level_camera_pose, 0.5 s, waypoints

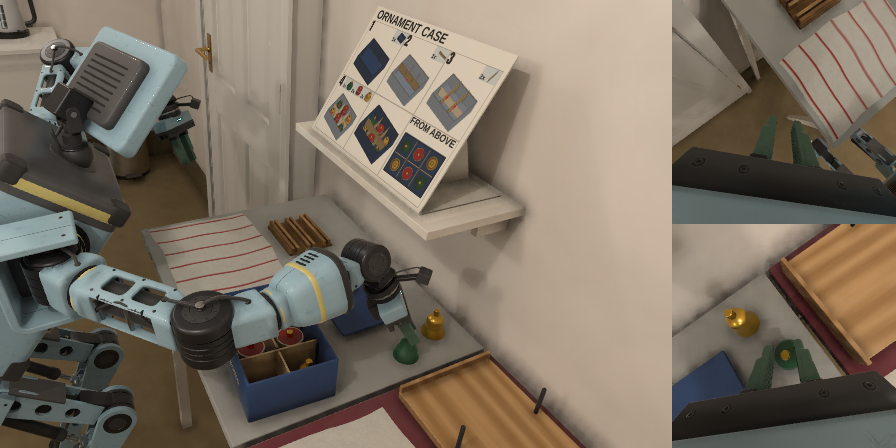R 202 745 819, 53 85 3, 8 -1 -100, 28. L -367 656 1381, 38 91 -17, -37 -3 -93, 22. Base. Camera 1587, 3 52 85, 100 -7 0
R550686455553585503508499400028 L408664595538591483463497407022 B500500500

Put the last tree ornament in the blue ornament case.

R550686455553585503508499400000
